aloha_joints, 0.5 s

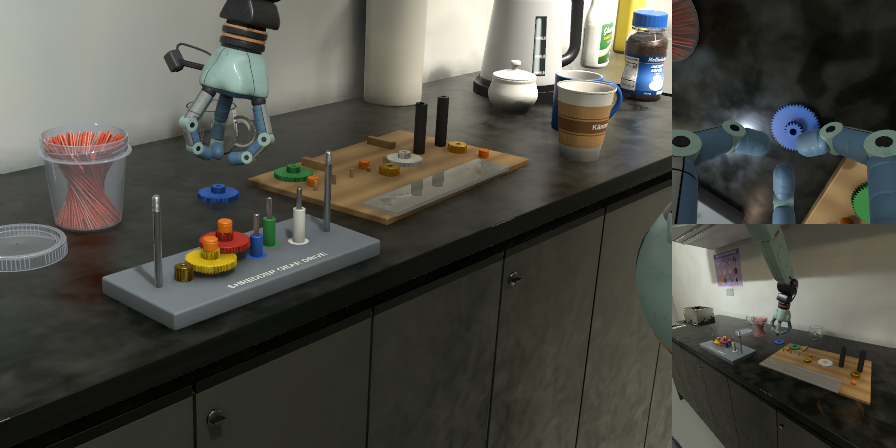R joints -19 51 70 16 47 98, 571 272 51, 0 26 -97, 1 -97 -26, 24, tips 0 -21 132, 17 10 133, -17 10 132. Torso joints 274. Base. Camera -505 1048 447, 69 -64 -34, -67 -74 3
[-0.336, 0.892, 1.229, 0.275, 0.821, 1.707, 0.17, 0.000, -0.021, 0.132, 0.017, 0.010, 0.133, -0.017, 0.010, 0.132, 0.274, 0.000, 0.000, 0.000]

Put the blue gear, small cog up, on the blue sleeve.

[-0.427, 0.967, 1.089, -0.049, 0.950, 1.983, 0.18, 0.000, -0.021, 0.132, 0.018, 0.010, 0.133, -0.018, 0.010, 0.133, 0.274, 0.000, 0.000, 0.000]
